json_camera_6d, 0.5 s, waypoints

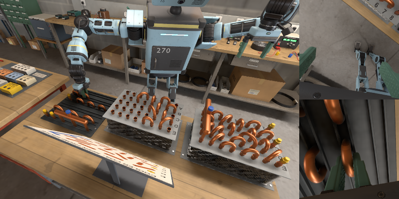R -470 -32 999, -5 74 67, 33 -62 71, 15. L 495 -217 664, -4 74 68, -100 -1 -6, 110. Base. Camera 705, 5 -74 -67
{"right": {"position": [-0.470, -0.032, 0.999], "rotation": [-0.942, -0.256, 0.218, 0.333, -0.620, 0.710], "gripper": 0.015}, "left": {"position": [0.495, -0.217, 0.664], "rotation": [0.038, 0.677, -0.735, -0.998, -0.007, -0.057], "gripper": 0.110}, "base": [0.000, 0.000, 0.000]}

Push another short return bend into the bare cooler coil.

{"right": {"position": [-0.458, -0.055, 0.969], "rotation": [-0.942, -0.257, 0.218, 0.334, -0.619, 0.711], "gripper": 0.000}, "left": {"position": [0.495, -0.216, 0.665], "rotation": [0.039, 0.674, -0.738, -0.998, -0.009, -0.061], "gripper": 0.110}, "base": [0.000, 0.000, 0.000]}
